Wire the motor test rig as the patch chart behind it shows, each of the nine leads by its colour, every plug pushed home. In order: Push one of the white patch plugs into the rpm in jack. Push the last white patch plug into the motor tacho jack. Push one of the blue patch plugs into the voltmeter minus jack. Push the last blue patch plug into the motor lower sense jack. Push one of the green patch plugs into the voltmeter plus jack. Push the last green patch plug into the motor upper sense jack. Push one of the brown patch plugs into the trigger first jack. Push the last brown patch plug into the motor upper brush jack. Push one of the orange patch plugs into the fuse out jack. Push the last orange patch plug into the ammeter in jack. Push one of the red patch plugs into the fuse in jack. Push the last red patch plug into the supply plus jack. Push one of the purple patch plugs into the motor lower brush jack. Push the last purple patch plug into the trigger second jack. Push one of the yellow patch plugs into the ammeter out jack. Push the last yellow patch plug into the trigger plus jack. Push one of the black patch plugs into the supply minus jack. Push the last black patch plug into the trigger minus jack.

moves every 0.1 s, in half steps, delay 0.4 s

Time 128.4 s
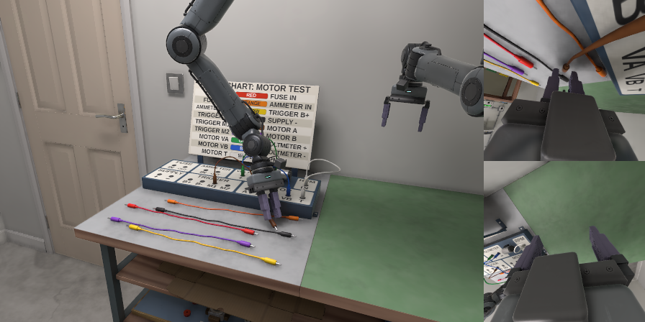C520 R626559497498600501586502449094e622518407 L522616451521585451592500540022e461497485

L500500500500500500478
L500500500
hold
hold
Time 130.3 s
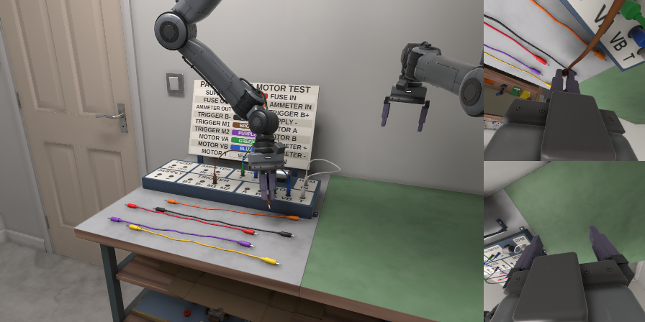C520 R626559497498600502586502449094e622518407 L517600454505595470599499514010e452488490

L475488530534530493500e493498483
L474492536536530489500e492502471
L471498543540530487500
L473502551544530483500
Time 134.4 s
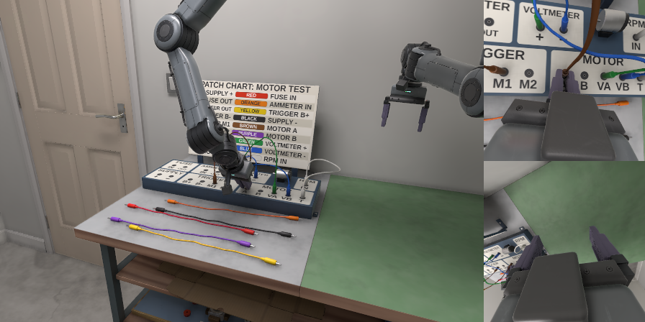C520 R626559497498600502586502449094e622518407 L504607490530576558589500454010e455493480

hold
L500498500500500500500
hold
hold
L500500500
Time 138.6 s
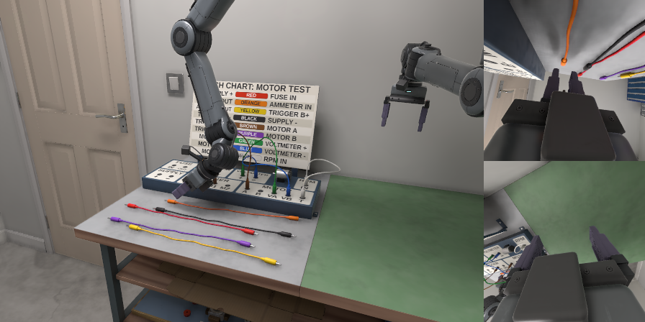C520 R626559497498600501586502449094e622518407 L446612483430567526465500406022e462494498

hold
hold
L500500500500500500478
hold
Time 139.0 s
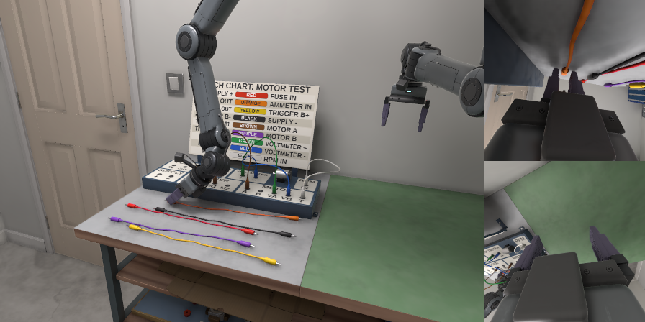C520 R626559497498600501586502449094e622518407 L442618485430567526465500406022e465497498

hold
hold
hold
hold
hold
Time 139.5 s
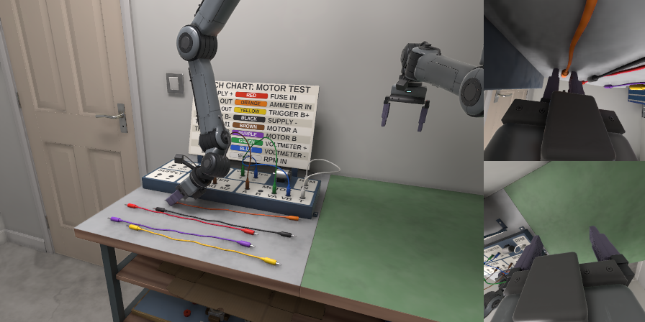C520 R626559497498600502586502449094e622518407 L441619485430567526465500406021e466498497

hold
L496482498
L489462491
L465444476498492497500
L445436458497484492500
L424440446496478488500e449432522
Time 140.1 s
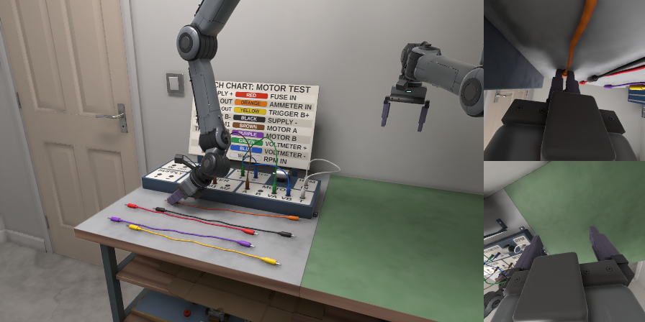C520 R626559497498600502586502449094e622518407 L441619485430567526465500406010e466498497

L413448437496472483500
L408456433496468481500
L406462434498466480500
L416468444498464477500
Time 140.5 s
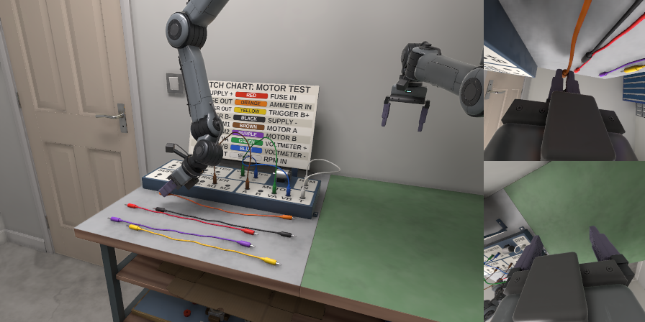C520 R626559497498600502586502449094e622518407 L435608480431569521471500404010e456487500

L428474458499460474500
L451482483503458473500
L479488508505456472500
L509496533507456473500
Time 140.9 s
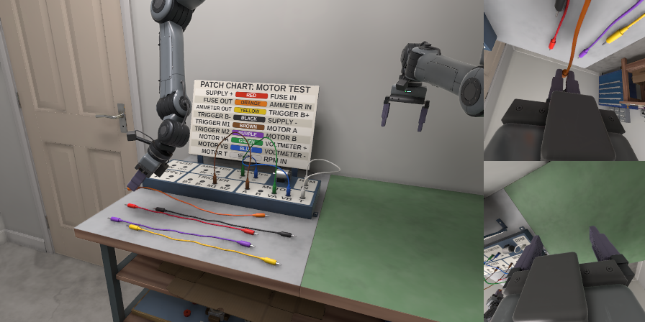C520 R626559497498600502586502449094e622518407 L415598465438579504494500400010e447473503

L530500552510456473500
L545504563510458473500
L556506575513458473500
L563508581517458476500
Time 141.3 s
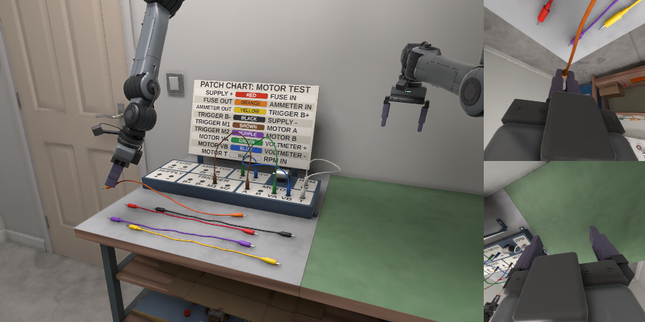C520 R626559497498600501586502449094e622518407 L404593461457590489526500403010e442462504

L566510583518458477500
L565510581519460479500
L560510577522460479500
L553510570526460481500
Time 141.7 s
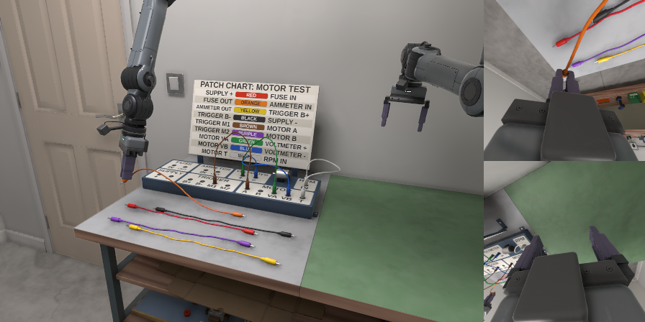C520 R626559497498600502586502449094e622518407 L413594475480597487556500417010e441455507

L545508566529460482500
L539508561530460483500
L530508555532462487500
L523508557537468486500e506540484
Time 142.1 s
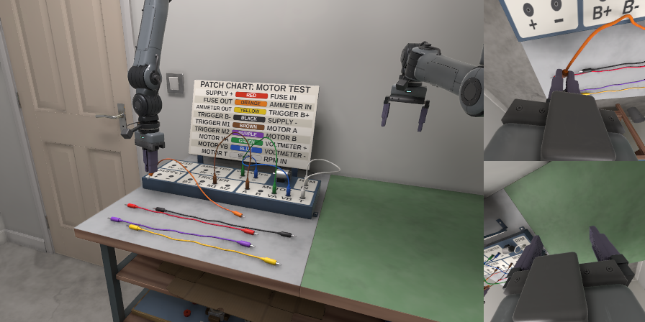C520 R626559497498600502586502449094e622518407 L427596493499600499579500439010e441453508

L520506559542476487500
L521504574547488486500
L521504581546496489500
L521506588539500492500
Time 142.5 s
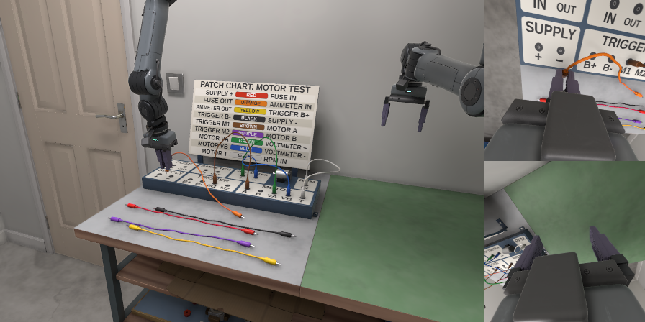C520 R626559497498600502586502449094e622518407 L436598507508597523594500466010e441457506

L522510585525500494500
L516512567513500498500
L510510545
L504506519
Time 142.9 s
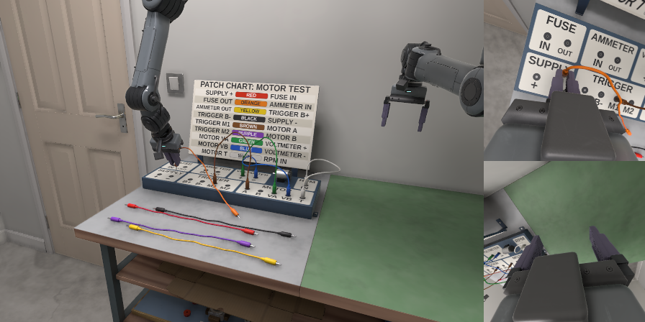C520 R626559497498600501586502449094e622518407 L440599523514583554597499477010e443469500

hold
hold
hold
hold
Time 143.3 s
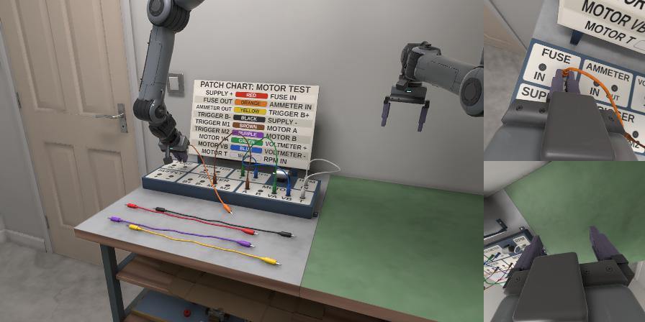C520 R626559497498600502586502449094e622518407 L444601537516575564597500477010e447476498

L500506500
L500510500503500500500
L501512502
L500510500
L498510501
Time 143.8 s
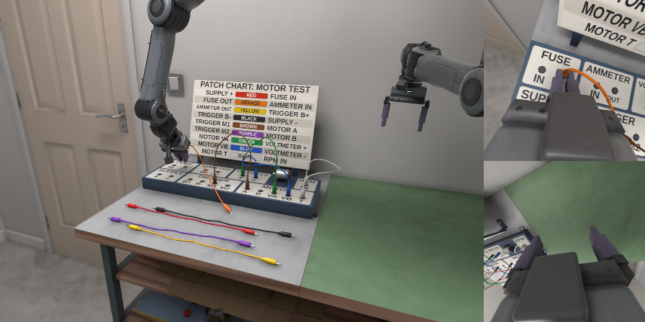C520 R626559497498600502586502449094e622518407 L444601538515575564597500477010e447476499

L500510497
L500508497
hold
L500504497
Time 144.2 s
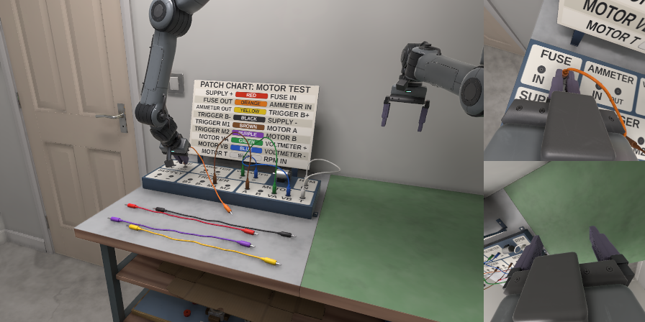C520 R626559497498600502586502449094e622518407 L444604539515574565597500477010e448479497

hold
L500504497
L501510494496500501500
L503518493
L505526489496500501500
L505530487493500500500
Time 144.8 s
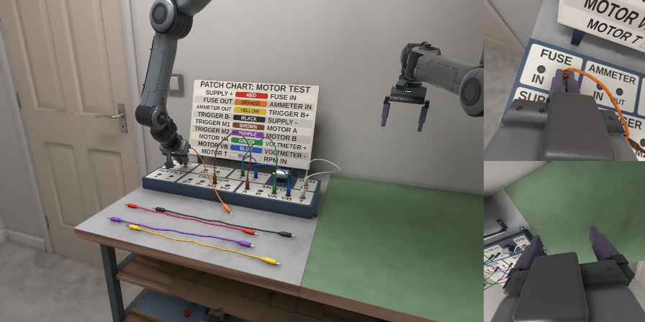C520 R626559497498600502586502449094e622518407 L444605539515574565597500477010e449481496

L507528485
L507528485491500501500
L508528484
hold
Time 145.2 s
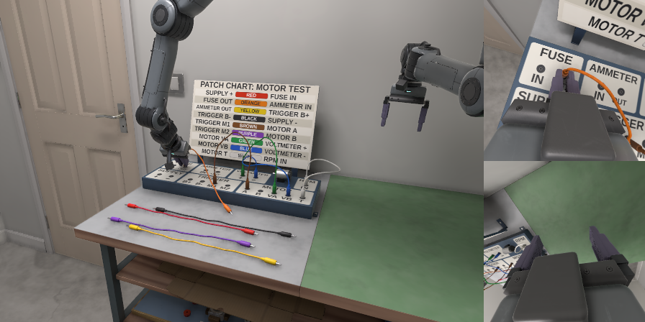C520 R626559497498600502586502449094e622518407 L444606538515574565597500477010e450482495

hold
L504514492496500501500
L500500500498500501500
L498498501
L498498501500500500500
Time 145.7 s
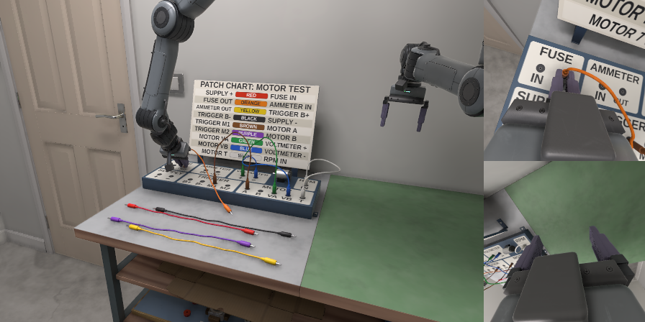C520 R626559498498600502586502449094e622518407 L444607538515574565597500477010e450483494

hold
hold
L498498501500500500512
hold
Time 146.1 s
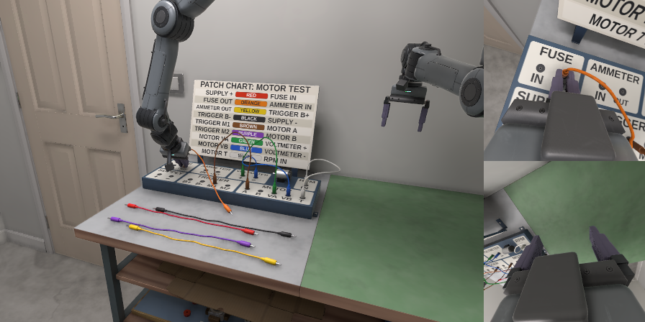C520 R626559497498600502586502449094e622518407 L444607539515575565597500477010e450483495

hold
hold
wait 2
L500500497
L497492482e496494505
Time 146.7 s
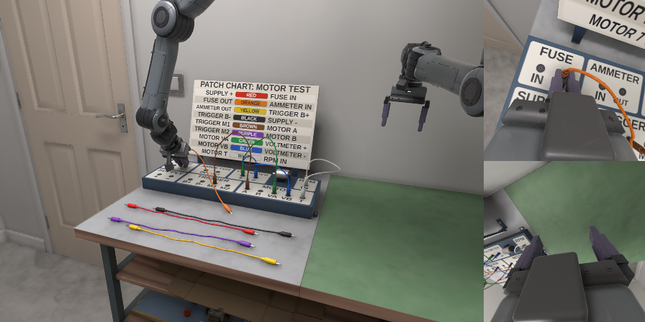C520 R626559497498600502586502449094e622518407 L444607539516574565597500477020e450483495

L492486464
L483480438
L478476410
L474482391
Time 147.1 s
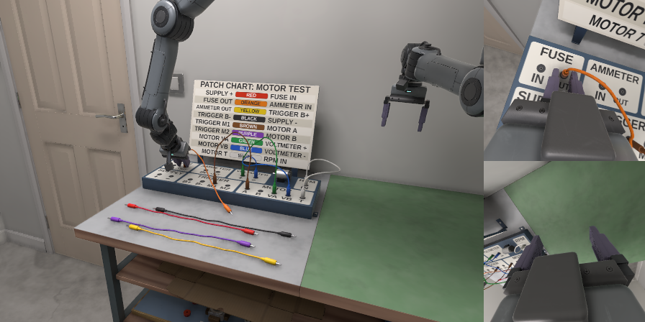C520 R626559497498600502586502449094e622518407 L444606538515574565597500477022e450483495

L474488388497498500500
L480494404484488502500
L484496426469476505500e481454536
L490496445460470506500
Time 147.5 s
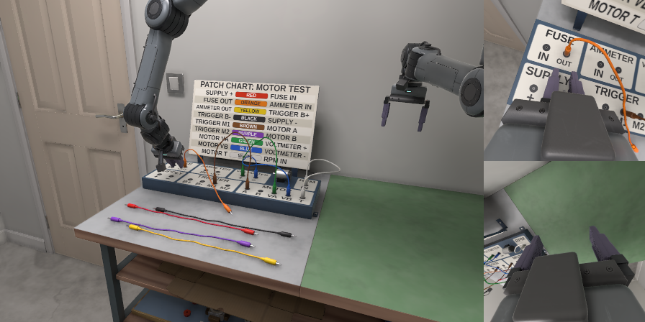C520 R626559497498600502586502449094e622518407 L440602522515574565597500477022e446480492

L497496451456470504500
L505494455457470501500
L513492459457470499500
L523492464458470496500
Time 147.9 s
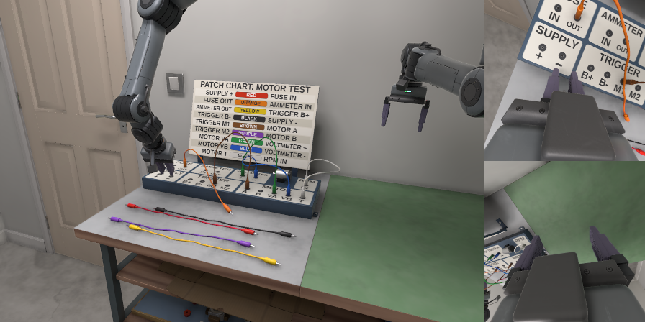C520 R626559497498600502586502449094e622518407 L435600502506584553599500489022e443475490

L532490465458470493500
L544488469457470491500
L555488470457470489500
L566486472458470486500
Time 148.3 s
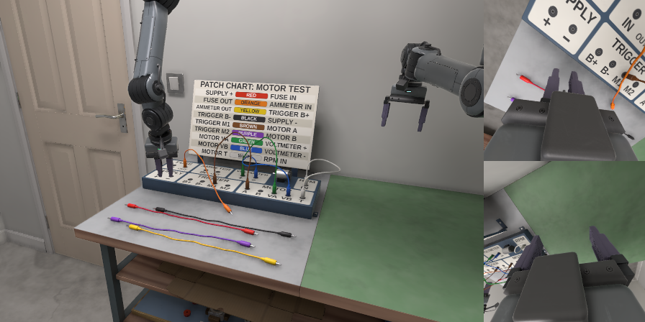C520 R626559497498600502586502449094e622518407 L437599492497597524599500512022e440462501

L576486473458470483500
L590488475462470481500
L597494477463472480500
L603506478465472478500
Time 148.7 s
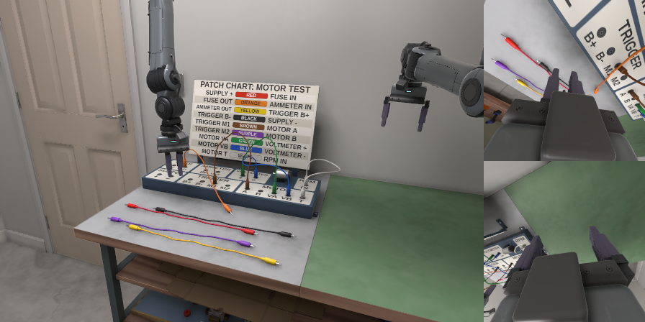C520 R626559497498600502586502449094e622518407 L448596485503600493594500534022e441454508

L599518481467472477500
L583536485473476480500
L559550490480484485500
L535550494490492493500
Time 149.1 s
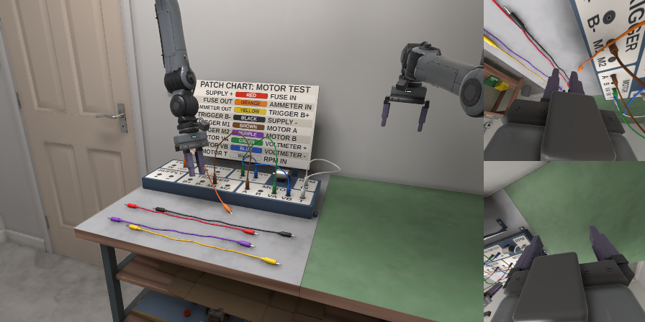C520 R626559497498600502586502449094e622518407 L467594479521592468584500554022e442454510

L514540500
L501520502
L498506501500500500500
hold
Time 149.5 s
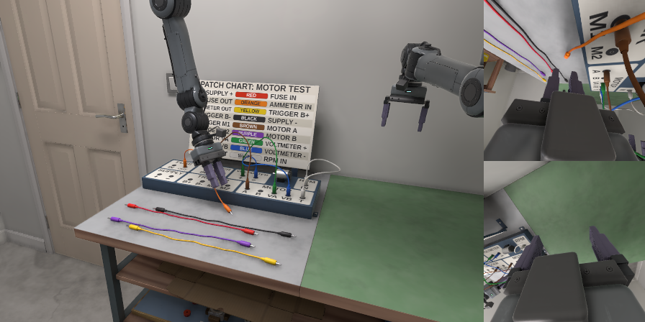C520 R626559497499600501586502449094e622518407 L484603476539581456574500567022e446468507

hold
L517500478506506505500e501498504
L529502462511512509500e501500502
L523510471509508506500e505508497
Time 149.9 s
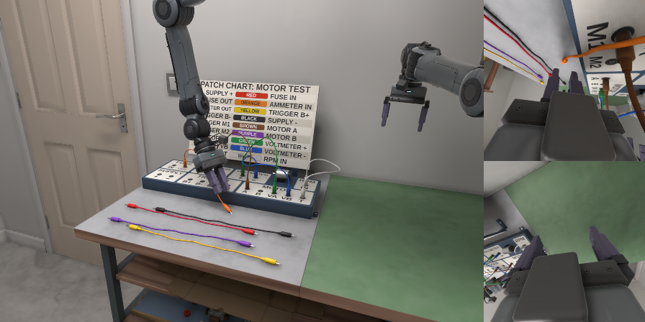C520 R626559497498600502586502449094e622518407 L485607477540581456574500567022e449474506

L506518491
L498530501
L500540500
L502536499
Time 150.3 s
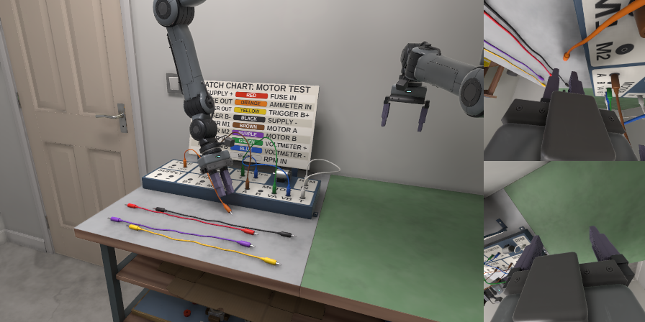C520 R626559497498600501586502449094e622518407 L489607471534584458577500563022e449474506

L501524502
L498516501
L498510501
L499506498
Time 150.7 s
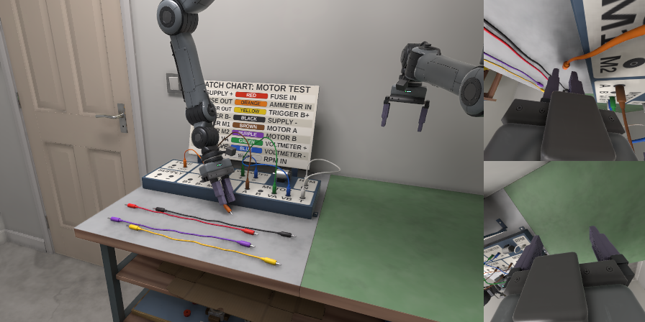C520 R626559497498600501586502449094e622518407 L489614471534585459577500563022e452479504

L500502500
hold
L500498500500500500478
hold
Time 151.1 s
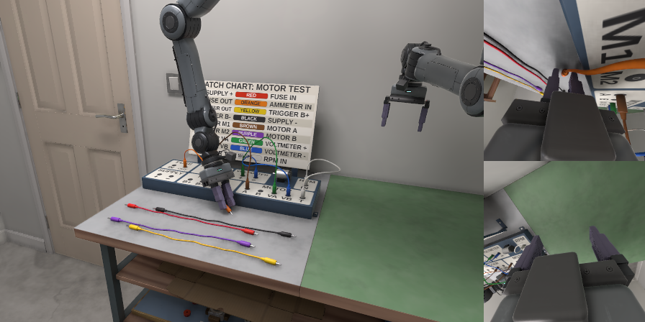C520 R626559497498600501586502449094e622518407 L489618471534585459577500563022e454483503

hold
hold
hold
hold
hold
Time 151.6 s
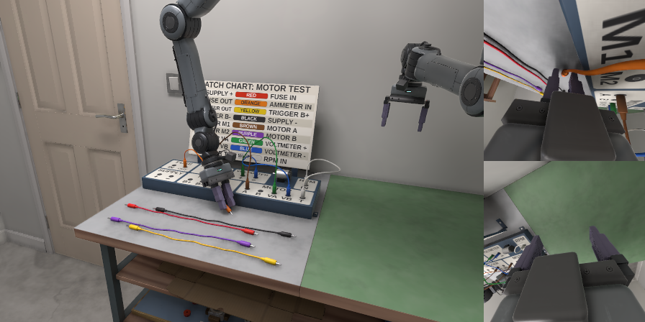C520 R626559497498600502586502449094e622518407 L489618471534585459577500563020e454483503

hold
L498482501
L495458503501502502500
L483434510510510507500
L471418518519518513500
L458418530527526517500
